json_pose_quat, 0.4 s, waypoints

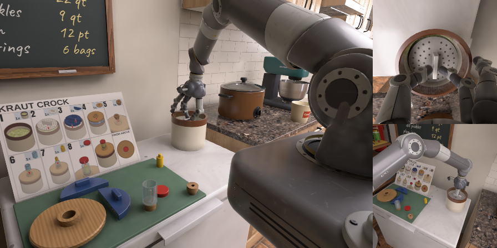R 780 -167 147, 11 2 -99, 98 18 12, 13, tips 0 -18 175, 30 98 175, 0 19 178, -30 95 176. Camera -83 398 472, 80 -50 -34, -52 -85 5
{"arm": {"position": [0.780, -0.167, 0.147], "rotation": [0.036, 0.638, 0.768, 0.045], "gripper": 0.013, "thumb": [0.000, -0.018, 0.175], "index": [0.030, 0.098, 0.175], "middle": [0.000, 0.019, 0.178], "ring": [-0.030, 0.095, 0.176]}}

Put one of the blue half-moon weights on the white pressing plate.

{"arm": {"position": [0.760, -0.138, 0.201], "rotation": [0.025, 0.647, 0.761, 0.048], "gripper": 0.052, "thumb": [0.000, -0.039, 0.176], "index": [0.030, 0.122, 0.159], "middle": [0.000, 0.037, 0.178], "ring": [-0.030, 0.118, 0.162]}}
